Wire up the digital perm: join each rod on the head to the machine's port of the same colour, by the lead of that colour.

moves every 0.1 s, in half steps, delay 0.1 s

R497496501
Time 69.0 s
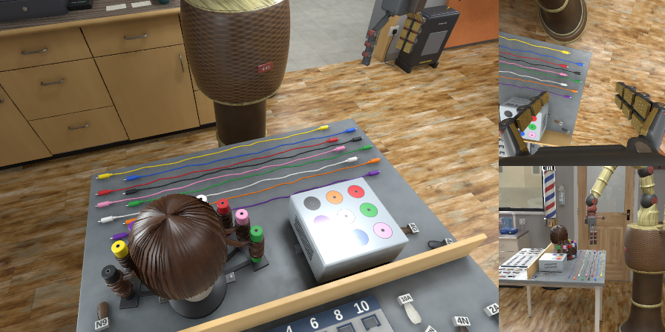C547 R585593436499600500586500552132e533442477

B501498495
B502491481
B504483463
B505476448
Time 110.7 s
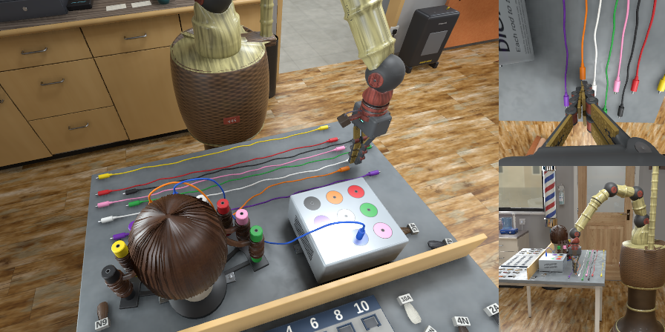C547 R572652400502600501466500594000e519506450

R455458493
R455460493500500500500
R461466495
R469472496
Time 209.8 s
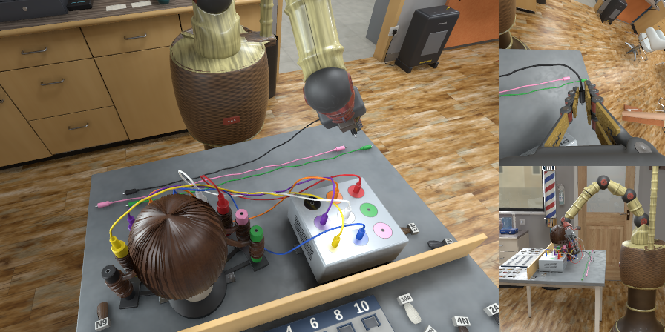C547 R558618397548570553586450490012e497493428

R451470441551592482500
R451474439548590478500
R450476436546590471500
R449480434543592468500
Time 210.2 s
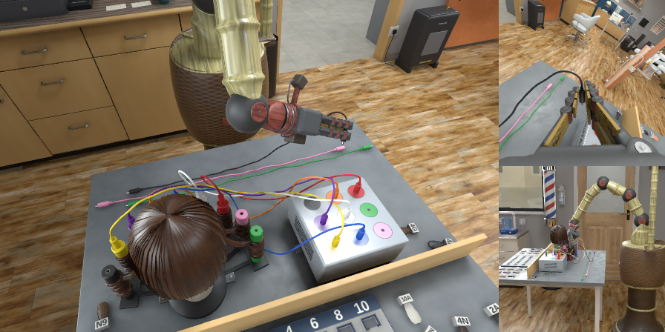C547 R549613385584545530550457425012e480495424

R447486429540592465500
R447496424536590461500
R447514418527586459500
R447534418522580462500
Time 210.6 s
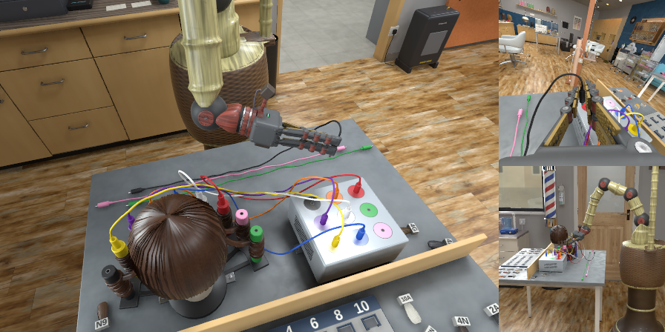C547 R538610370596520479483480404012e470498423

R456552432514562471500
R468562452508542481500
R483556473504522491500
R491542490
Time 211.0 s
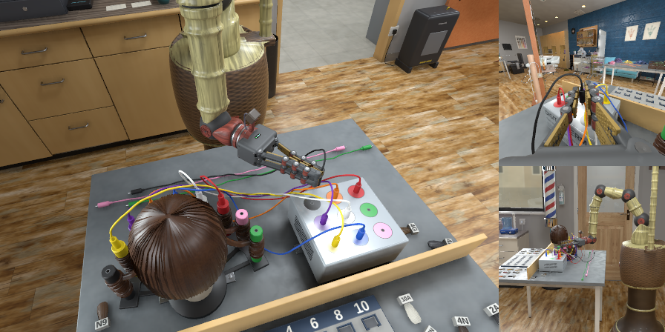C547 R529620356580505440440498420012e472513415

R496524498500502500500
R497512501
Re506510481
hold
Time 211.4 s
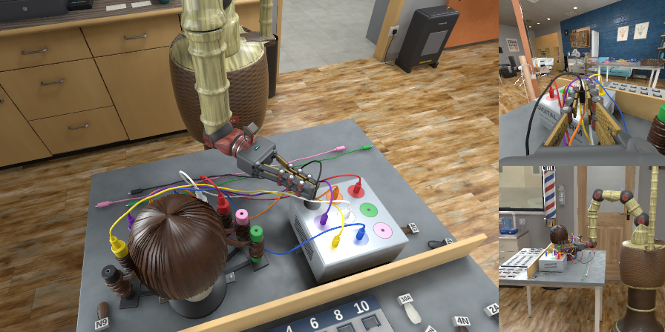C547 R528627354578504437437500422012e472519412

hold
hold
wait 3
R502496501
hold
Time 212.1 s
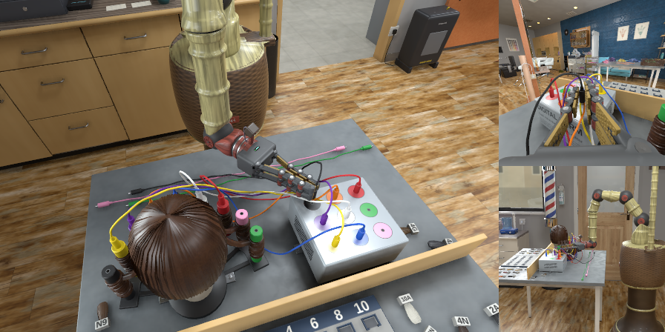C547 R528627354578504437437500422012e472519411

hold
hold
hold
R499502502
R500508500
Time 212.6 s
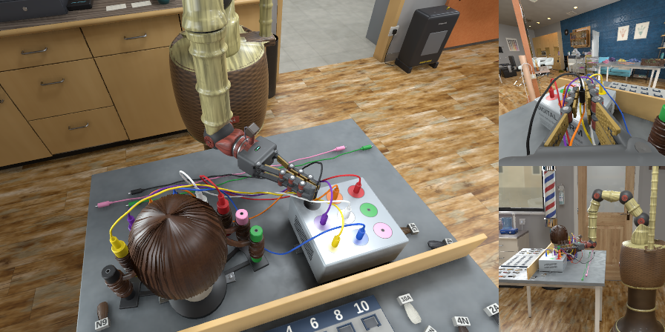C547 R528627354578504437437500422012e473519411

R500514500
R500514500
R500514500
R499514502
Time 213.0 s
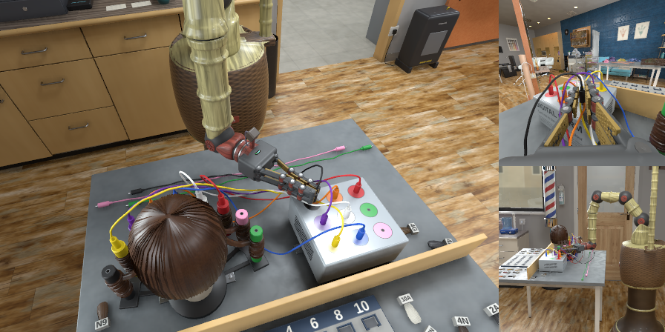C547 R528630353578504438438500422012e473522409

R499516502
R499518502
R499518502
R500522500
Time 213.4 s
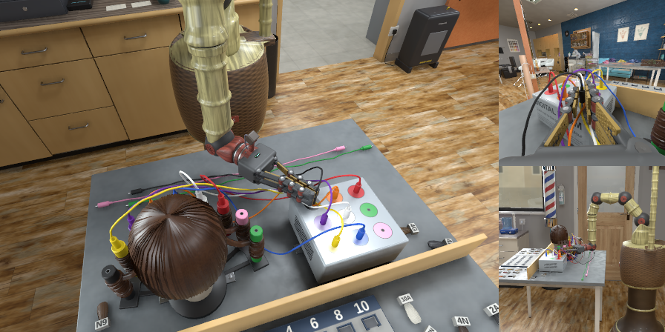C547 R528632354578502438438499422012e473526408

hold
hold
hold
R499508502
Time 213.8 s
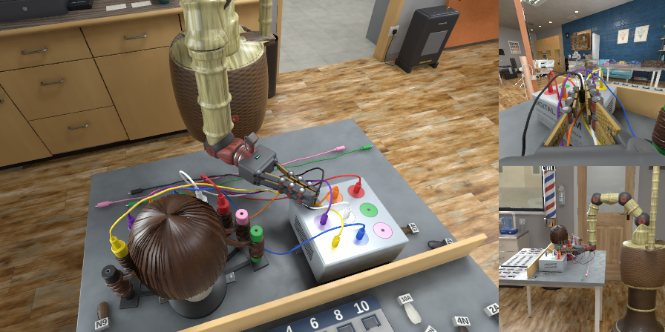C547 R528632353578501438438499422012e473527407

R499498502
R499496502
hold
hold
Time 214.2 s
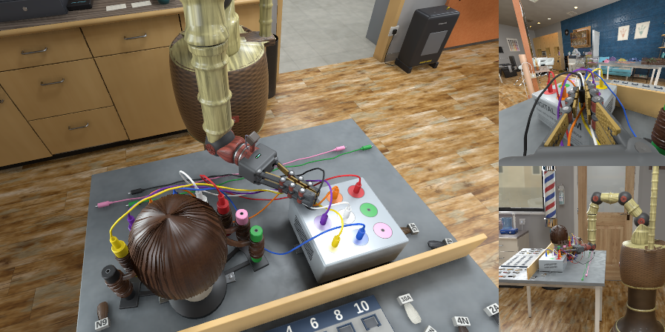C547 R529632353578504438438500422012e473525408

R499490502
R499484502
R499470502
R499456502
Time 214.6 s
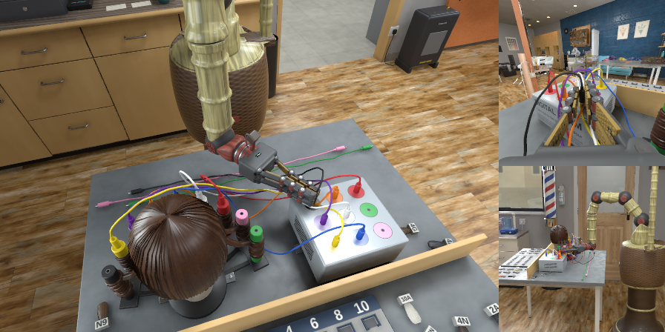C547 R529631353578505437437500422012e473524409

R498448504
R498446504
R499444502
R499444502
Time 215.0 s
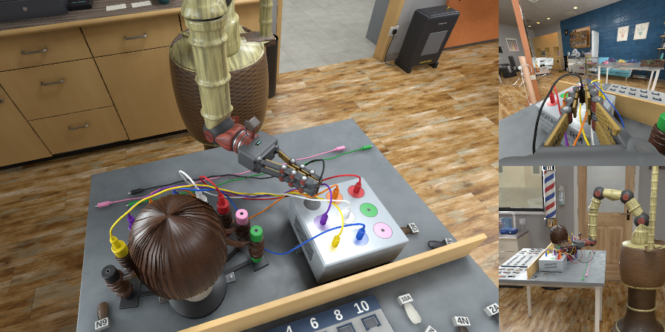C547 R528621353578505437437500422012e473515413

R498454504
R497466503
R497480501
hold
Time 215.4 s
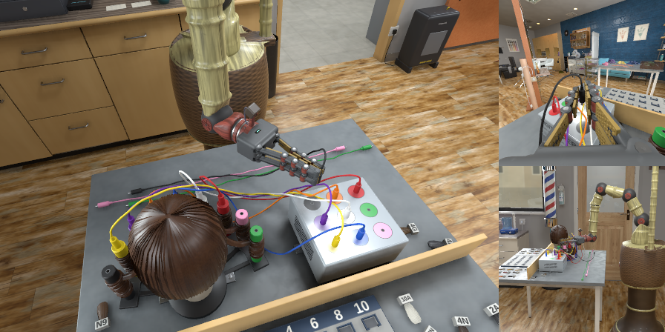C547 R528613354578505437437500422012e473507418

hold
hold
hold
R493504495497500497500
